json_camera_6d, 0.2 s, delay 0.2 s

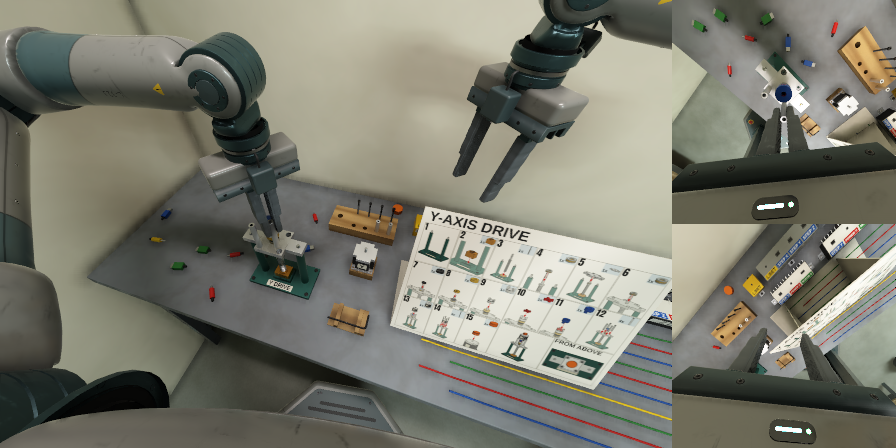R 244 -75 441, 0 64 77, 36 72 -60, 61. L -122 5 474, 0 64 76, 82 -44 37, 11. Base. Head 9 50. Camera 1397, 0 -64 -77
{"right": {"position": [0.244, -0.075, 0.441], "rotation": [0.932, -0.279, 0.231, 0.363, 0.716, -0.597], "gripper": 0.061}, "left": {"position": [-0.122, 0.005, 0.474], "rotation": [-0.571, -0.629, 0.528, 0.821, -0.435, 0.369], "gripper": 0.011}, "base": [0.000, 0.000, 0.000], "head": [0.151, 0.872]}

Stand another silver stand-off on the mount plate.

{"right": {"position": [0.245, -0.075, 0.440], "rotation": [0.932, -0.279, 0.231, 0.363, 0.716, -0.597], "gripper": 0.061}, "left": {"position": [-0.121, 0.009, 0.478], "rotation": [-0.572, -0.628, 0.528, 0.820, -0.436, 0.369], "gripper": 0.000}, "base": [0.000, 0.000, 0.000], "head": [0.151, 0.870]}
